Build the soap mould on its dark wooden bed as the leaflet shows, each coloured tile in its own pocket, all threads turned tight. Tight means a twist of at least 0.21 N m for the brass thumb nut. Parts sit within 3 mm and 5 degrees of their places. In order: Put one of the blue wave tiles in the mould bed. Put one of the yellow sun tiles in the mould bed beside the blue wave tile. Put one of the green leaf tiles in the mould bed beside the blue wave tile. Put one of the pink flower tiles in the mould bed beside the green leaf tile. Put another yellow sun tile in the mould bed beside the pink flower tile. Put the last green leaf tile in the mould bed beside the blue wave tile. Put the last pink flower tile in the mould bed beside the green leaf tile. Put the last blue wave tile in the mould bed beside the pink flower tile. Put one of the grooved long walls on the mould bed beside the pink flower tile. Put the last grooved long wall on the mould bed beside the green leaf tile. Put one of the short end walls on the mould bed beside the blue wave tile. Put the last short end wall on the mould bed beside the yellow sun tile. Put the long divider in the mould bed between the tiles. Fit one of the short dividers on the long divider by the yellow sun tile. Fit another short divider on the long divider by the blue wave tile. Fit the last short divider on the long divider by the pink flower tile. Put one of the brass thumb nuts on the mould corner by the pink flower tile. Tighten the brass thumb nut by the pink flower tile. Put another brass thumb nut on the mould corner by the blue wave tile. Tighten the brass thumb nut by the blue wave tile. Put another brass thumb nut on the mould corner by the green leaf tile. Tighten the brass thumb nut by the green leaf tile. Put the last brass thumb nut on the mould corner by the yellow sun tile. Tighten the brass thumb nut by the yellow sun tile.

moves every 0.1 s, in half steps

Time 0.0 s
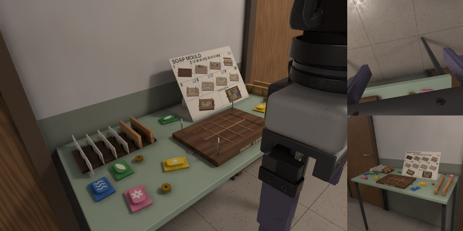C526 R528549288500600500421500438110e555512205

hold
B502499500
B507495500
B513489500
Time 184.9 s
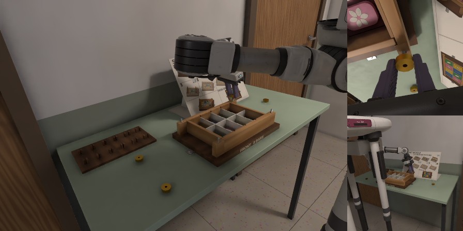C526 R559591473524595518445498583025e508525380

R501494502
R500488500
R500490500
hold
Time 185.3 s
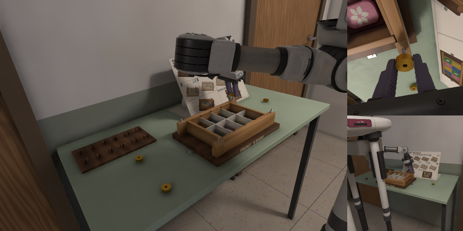C526 R559589473525595518445498583025e508524380

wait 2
R500502500
R500506500
R500508500
R500510500
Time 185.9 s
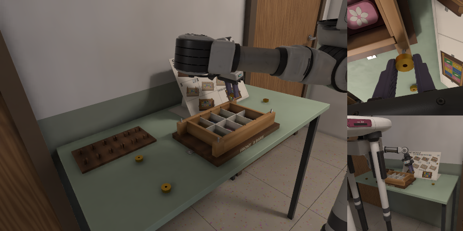C526 R559591473524595518445498583025e508524380

R500512500
R500512500
R500500500
hold
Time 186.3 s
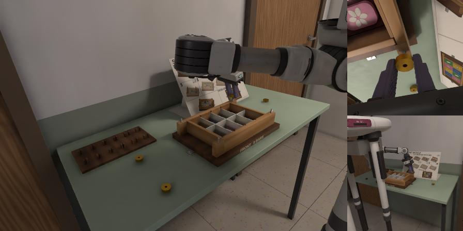C526 R559591473525595519445498583025e508525380

hold
hold
hold
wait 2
R500494500
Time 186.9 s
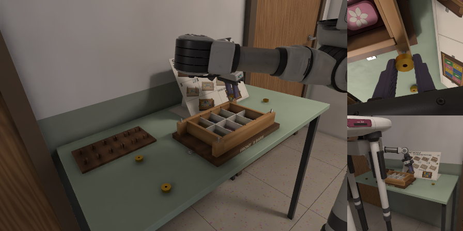C526 R559591473524595518445498583025e508525381

R500488500
R500490500
hold
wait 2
R500502500
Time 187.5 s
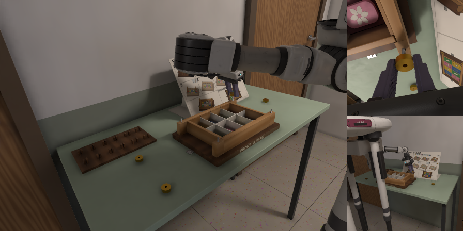C526 R559589473525595518445498583025e508524380

R500504500
R500508500
R500512500
R500512500
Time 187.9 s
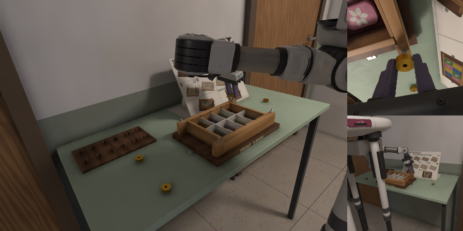C526 R559591473524595518445498583025e508525381

R500512500
R500516500
R500500500
hold
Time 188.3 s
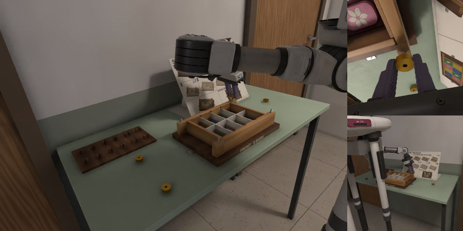C526 R559591473525595519444498583025e508525380

hold
hold
hold
hold
R500494500
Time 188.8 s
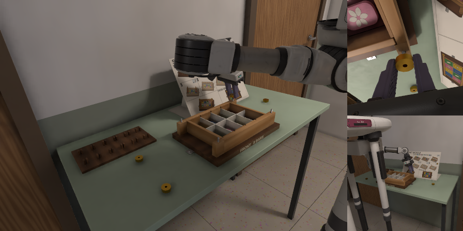C526 R559591473525595518445498583025e508524381

R500490500
R500490500
hold
hold
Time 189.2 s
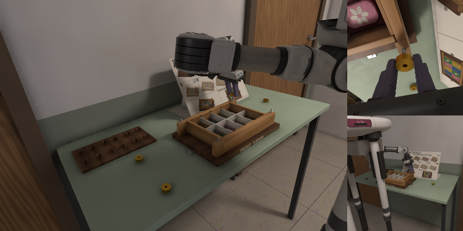C526 R559590473525595518445498583025e508524380

hold
R500502500
R500504500
R500506500
R500508500
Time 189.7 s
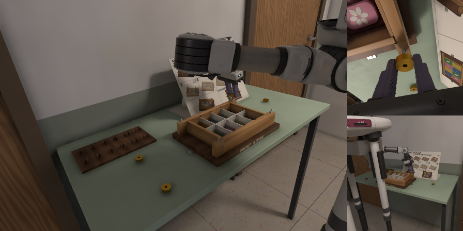C526 R559590473524595518444498583025e508524380

R500510500
R500512500
R500514500
R500500500
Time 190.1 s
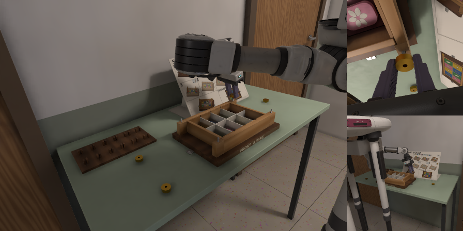C526 R559591473525595519445498583025e508524380

hold
hold
hold
hold
hold
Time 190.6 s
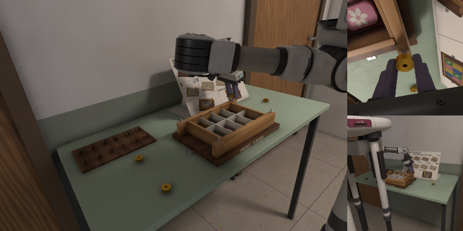C526 R559591473525595518445498583025e508524381

R500494500
R500488500
hold
hold
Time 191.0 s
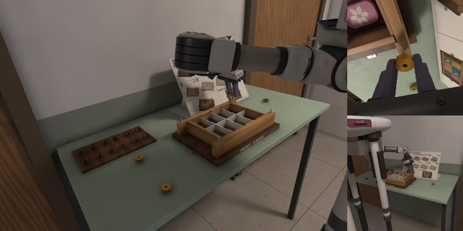C526 R559590473524595518445498583025e509523380

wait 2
R500502500
R500504500
R500508500
R500512500
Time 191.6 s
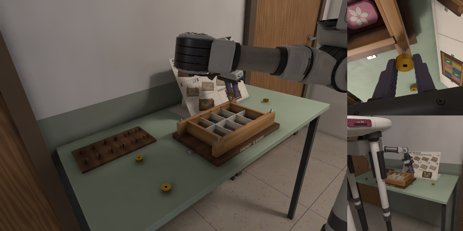C526 R559590473525595518445498583025e508524381

R500512500
R500512500
R500518500
R500500500
